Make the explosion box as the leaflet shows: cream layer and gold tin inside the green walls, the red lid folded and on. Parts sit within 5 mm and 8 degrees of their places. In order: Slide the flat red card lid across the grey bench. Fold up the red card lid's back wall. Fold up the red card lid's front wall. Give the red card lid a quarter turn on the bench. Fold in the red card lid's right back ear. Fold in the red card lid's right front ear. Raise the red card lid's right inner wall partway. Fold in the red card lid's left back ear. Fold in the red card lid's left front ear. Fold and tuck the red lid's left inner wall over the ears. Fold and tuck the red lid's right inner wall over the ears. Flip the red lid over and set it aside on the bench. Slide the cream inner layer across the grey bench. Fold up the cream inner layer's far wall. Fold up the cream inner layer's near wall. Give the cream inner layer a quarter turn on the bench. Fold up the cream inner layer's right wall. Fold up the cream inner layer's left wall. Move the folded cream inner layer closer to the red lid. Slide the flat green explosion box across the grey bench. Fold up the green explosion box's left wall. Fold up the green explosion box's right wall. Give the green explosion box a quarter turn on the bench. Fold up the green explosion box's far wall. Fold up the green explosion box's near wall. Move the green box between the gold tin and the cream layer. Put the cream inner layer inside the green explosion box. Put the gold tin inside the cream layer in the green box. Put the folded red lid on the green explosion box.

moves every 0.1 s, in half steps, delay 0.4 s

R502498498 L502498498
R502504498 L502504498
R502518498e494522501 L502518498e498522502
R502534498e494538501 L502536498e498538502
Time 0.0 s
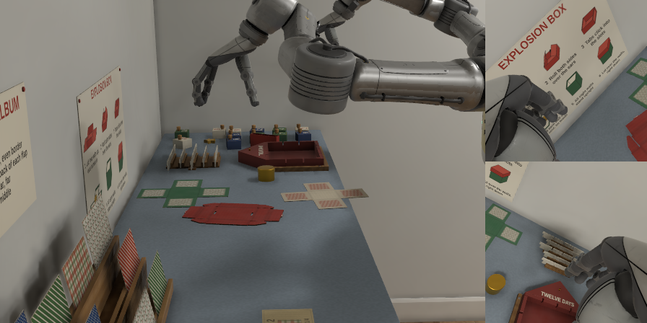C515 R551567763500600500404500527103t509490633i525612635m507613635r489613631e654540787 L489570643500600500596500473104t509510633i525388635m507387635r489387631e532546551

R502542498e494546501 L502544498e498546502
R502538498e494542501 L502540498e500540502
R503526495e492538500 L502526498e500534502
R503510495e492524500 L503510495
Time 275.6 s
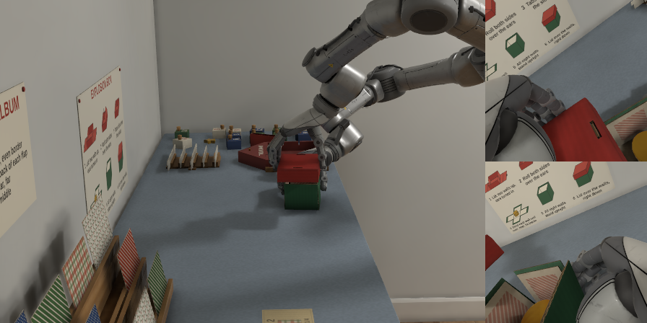C515 R534637700487547413401500515085t510500634i525601636m506601636r488603631e609591811 L530615673502599515599500485092t510505633i525398635m507397635r489397632e586519594

L503516504t496486501r500503500
L503510505t496486501
L505504515t496486501m501503500e492504522
L509500533496500503500t496486501e490498541
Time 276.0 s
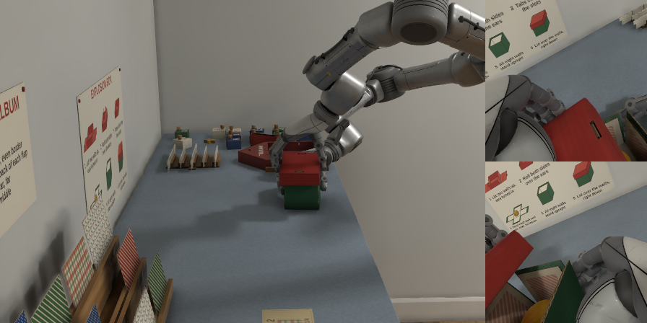C515 R534637700487547413401500515085t510500634i525601636m506601636r488603631e609591811 L531620680503597523599500486092t510505633i525398635m507397635r489397631e583523597

L509500543494500501500t496486501e488500551
L509500543492502502500t496486502
L506500531494500501500t496486502
L506500517t496486502
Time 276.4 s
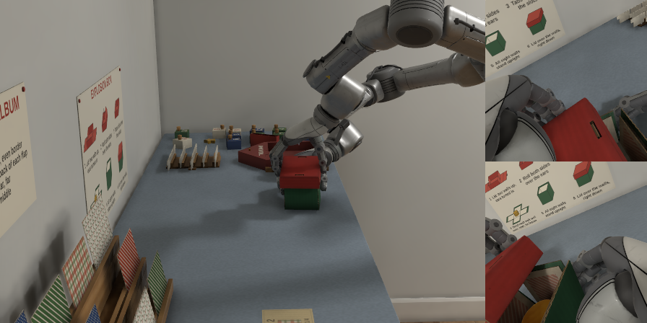C515 R534637699487547413401500515085t510500634i525601636m506601636r488603631e609591811 L531621684503597522599501486092t510505633i525398636m507397635r489397631e581523602

Lt496485501
Lt496485501
Rt499496500i500505500m500505500r500504500 Lt496486501
Ri500506500m500506500r500505500 Lt496486501m499503500
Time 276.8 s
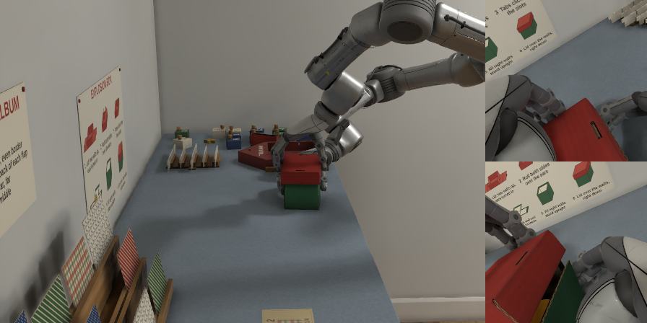C515 R534637700487547413401500515085t510500634i525601636m506601636r488603631e609591811 L532621691502598518599500486092t509505634i525398636m507397635r489397631e580523610

Lt496486501
Lt497486501
R504496507 Lt497486502r500504500
R508492529e518490519 Lt496486502
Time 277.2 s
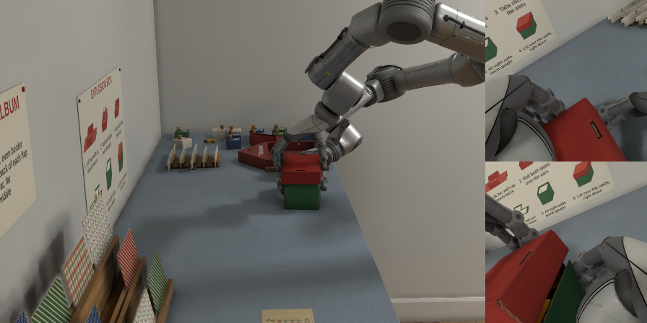C515 R534637700487547413401500515094t510496634i525607636m506606636r488607631e609591811 L532621691502598518599501486092t510505633i525398636m507397635r489397631e580523610

R513488544500498502500e530490527 Lt496486502
R516488538e527488525 Lt497485501
R521490522e522496516 Lt497485501
R534494505e527516513 Lt497485501
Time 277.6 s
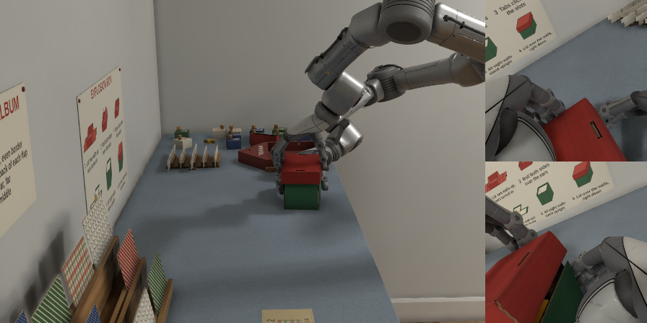C515 R534637704487547413401500515095t510496634i525607636m506607636r488607631e610590813 L532622691502598518599501486092t509505633i525398636m507397635r489397631e580523610

R544498495e531532510 Lt496486502i499508501
R545500489e528536507 Lt496486502
R537500482e520538500 L502498500498500500500t496485502
R523498473e506538489 L502498500494500501500t496485501m501503500
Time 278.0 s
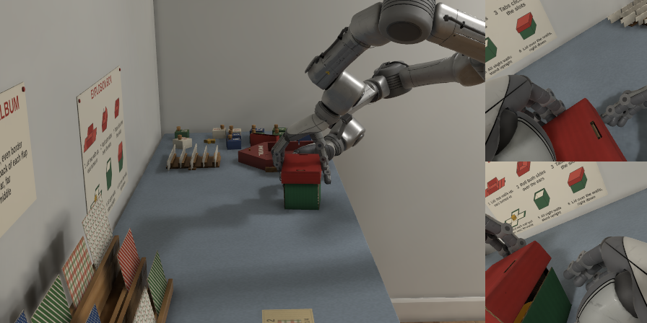C515 R540635708487547413401500514095t510496634i525607636m506607636r488607631e617590817 L532621691502598518599501486092t510505633i525398636m507397635r489397631e580523610

R510498469 L504500501490500502500t496485501
L505502503486500503500t496486501r500504501
L505502503482500504500t496486501
R502498500 L505504505480500504500t496486501
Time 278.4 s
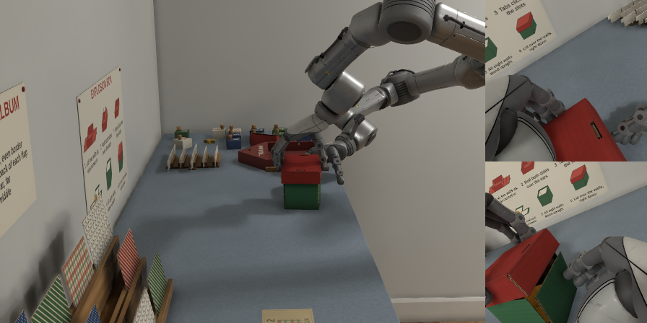C515 R546635705487547413401500514095t510496634i525607636m506607636r488607631e622598818 L532621691502599516599501486092t509505634i525398636m507397635r489397631e580523611

R503496504 L505506505482500502500t496486501r500503500
R505492513 L505508503488500500500t496486501
R498480531502500500500 L502508500494500501500t496486502
R480460553510500498500 L502508500t496486502m500503501
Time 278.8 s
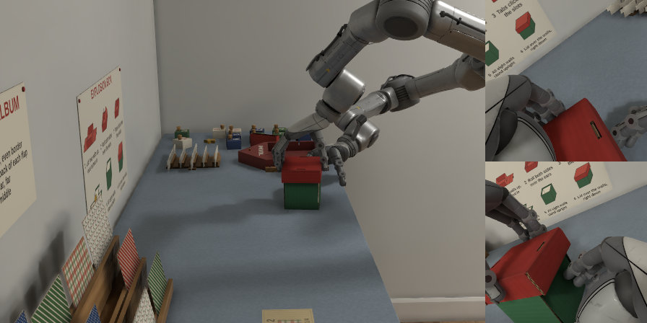C515 R546635703487547413401500514095t510496634i525607636m506607636r488607631e621600817 L533622691500600505599501486092t510505633i525398636m507397635r489397632e580521618

R475438568518500496500 L502510498t496486502r500504501
R500418573522500498500 L504510497t496486501
R528414566522500498500 L504510497t496486501
R535426552520500498500 L504506499t496486501r500503500
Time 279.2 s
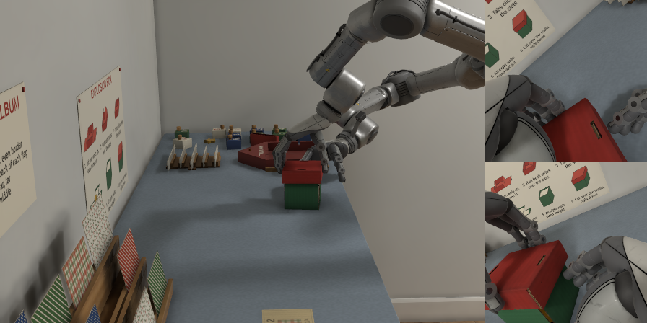C515 R544632709487549414401500514095t510496634i525607636m506607636r488607631e622591820 L533624692499600499599500486092t509505633i525398636m507397635r489397631e579522622

R527448533514498497500 L504506499t496486502r500502500
R515474513 L502506498t496486502
Lt496486502r500503500
R502500498502500500500 Lt496486501m499503500
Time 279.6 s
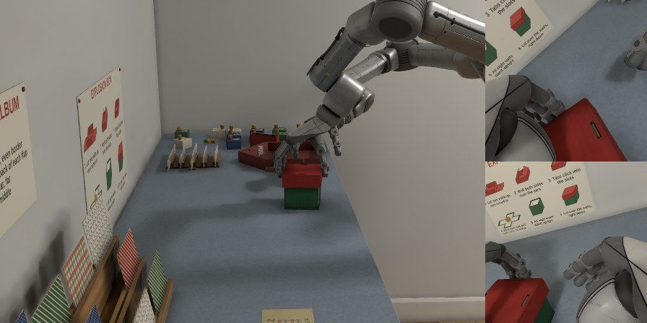C515 R546616724487562422401499515095t510496634i525607636m506607636r488607631e627564826 L533627692499600499599501486092t510505633i525398636m507397636r489397632e579523622

Lt496486501
R503498495500500500500 Lt496486501
Lt496486501
Lt496486501m500503500
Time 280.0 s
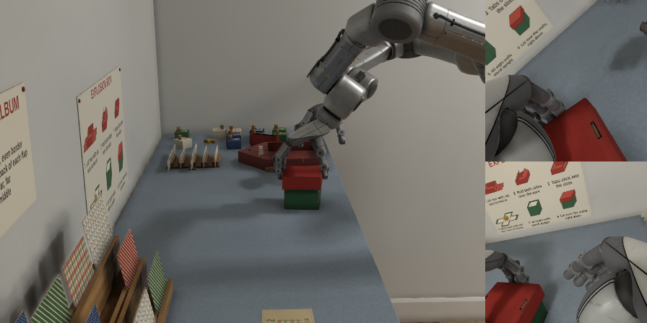C515 R548613726489564424401500515095t510496634i525607636m506607636r488607631e629559827 L533628692499600499599500486092t509505634i525398636m507397636r489397631e579524622

Lt496486502
Lt496486502
L500500500t496486502
L500502500t496485501
L500506500t496485501
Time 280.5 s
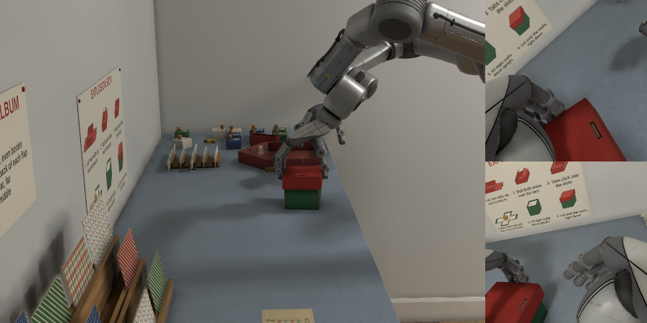C515 R548613726489564424401500515095t510496634i525607636m506607636r488607631e629559827 L533628692499600499599501486092t509505633i525398636m507397636r489397631e579523622

L502508498t496486501
L502506498t496486501
L502504498t496486501
Lt496486501
Lt496486502r500504501
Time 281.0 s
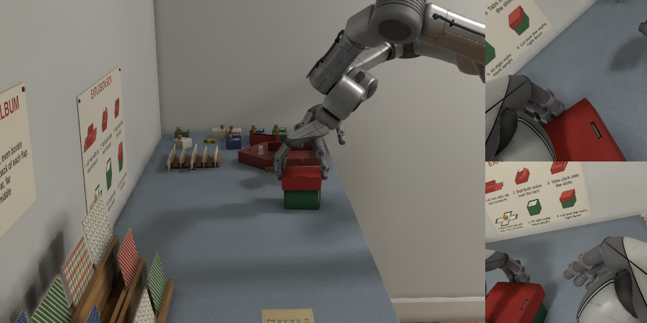C515 R548613726489564424401500515095t510496634i525607636m506607636r488607631e629559827 L533629692499600499599500486092t510505633i525398636m507397636r489397631e578525623

Lt496486502
Lt496485502
Lt496485501r500502500
Lt496485501
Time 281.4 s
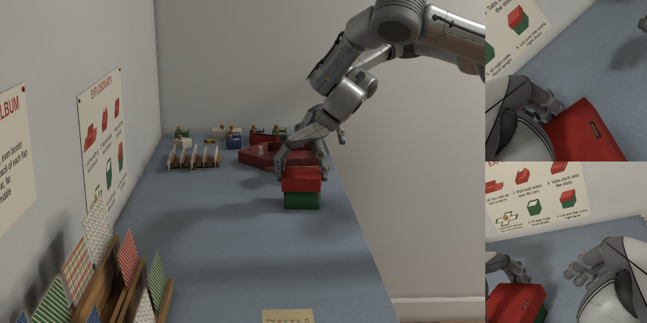C515 R548613726489564424401500515095t510496634i525607636m506607636r488607631e629559827 L533629692499600499599501486092t510505633i525398636m507397636r489397632e578525623

L502498498500500500500t496485501
Lt496486501r500503500
Lt495486502
Lt495486502
Lt497491501i500505501m500502500r500502500
Lt499498500i500501500m500501500r500501500
Lt500500499i500499500m500499500r500499500
Lt500501500
Li500499500m500498500r500498500
Lt500501500i500499500
Lt500503500i500496500m500496500r500496500
Lt499506499i500495500m500492500r500492500
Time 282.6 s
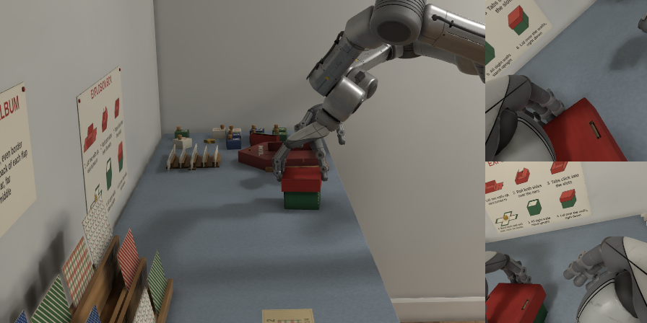C515 R548613726489564424401500515095t510496634i525607636m506607636r488607631e629559827 L532629692499600499599501486094t509507633i525397636m507396636r489396631e578525623

Lt499507498i500489498m500489498r500489498
Lt499507497i500489496m500490496r500489497
Lt500503498r500493497
Li500496498m500497498
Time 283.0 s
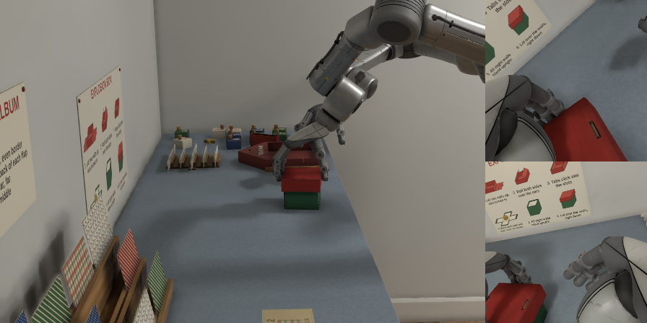C515 R548613726489564424401500515095t510496634i525607636m506607636r488607631e629559827 L532629692499600499599501486103t509511633i525392636m507392636r489392632e578525623

Li500497498
Li500496498
L502496498
L504486497
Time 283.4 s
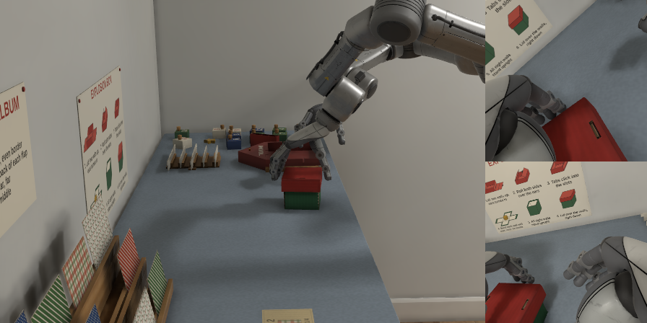C515 R548613726489564424401500515095t510496634i525607636m506607636r488607631e629559827 L532629692499600499599501486104t508516630i525385634m507382632r489381629e578525623

L504470497
L504448499
L508436488
L524442456
L542458424
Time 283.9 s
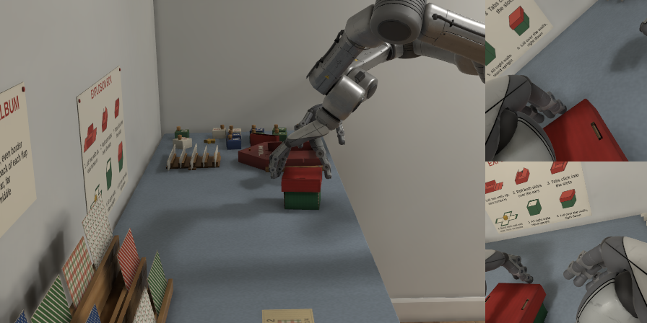C515 R548613726489564424401500515095t510496634i525607636m506607636r488607631e629559827 L533625692499600499599501486104t508516630i524386634m507382632r489381628e579523622

L549464409
L549464407e539462419
L549464409e543464420
L546468415e545470422
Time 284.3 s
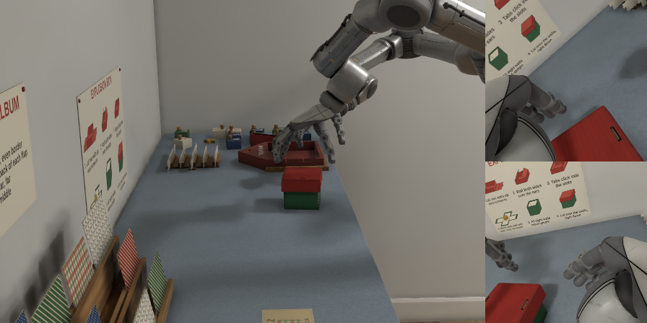C515 R548613726489564424401500514095t510496634i525607636m506607636r488607631e629559827 L537616685499600499599501486104t508516630i524386634m507382632r489381628e584515613

L539474429
L528480447
L515490473
L506496491
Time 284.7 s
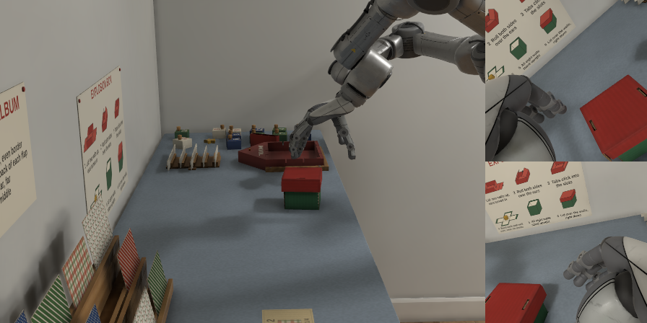C515 R548613726489564424401500514095t510496634i525607636m506607636r488607631e629559827 L546608666498600500599502486104t508516630i524386634m507382632r489381628e593507595

hold
hold
hold
hold
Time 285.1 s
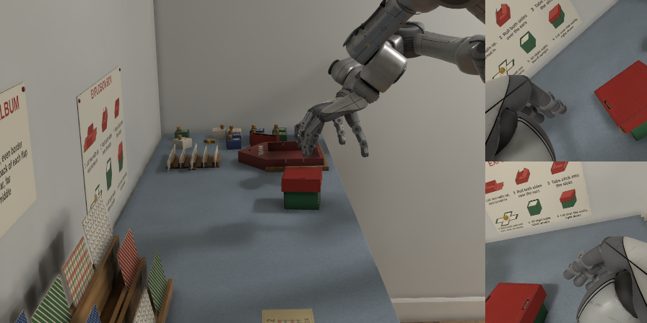C515 R548613726489564424401500515095t510496634i525607636m506607636r488607631e629559827 L550606660499600499599501486104t508516630i524386634m507382632r489381628e597505588

L501500496
hold
hold
hold
hold
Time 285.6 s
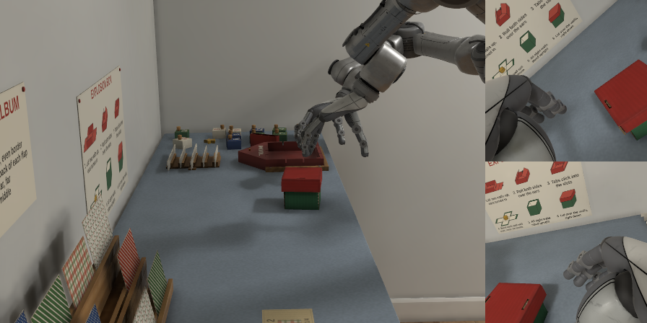C515 R548613726489564424401500515095t510496634i525607636m506607636r488607631e629559827 L550606659499600499599501486104t508516630i524386634m507382632r489381628e597505588

hold
hold
hold
hold
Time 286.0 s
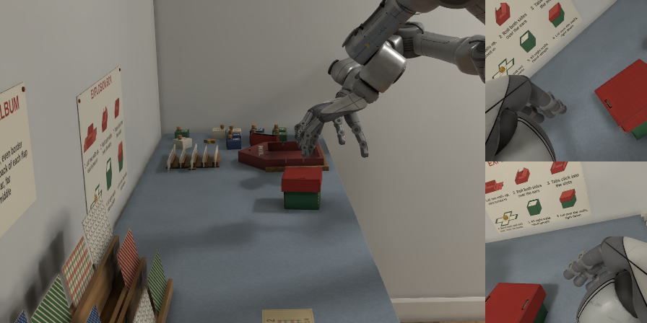C515 R548613726489564424401500515095t510496634i525607636m506607636r488607631e629559827 L550606659499600499599501486104t508516630i524386634m507382632r489381628e597505588

hold
hold
hold
hold
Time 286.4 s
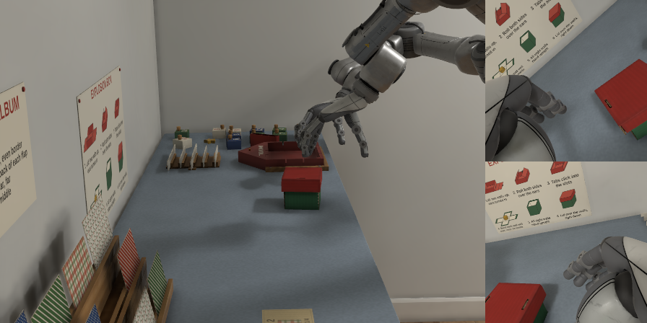C515 R548613726489564424401500515095t510496634i525607636m506607636r488607631e629559827 L550606659499600499599501486104t508516630i524386634m507382632r489381628e597505588

done
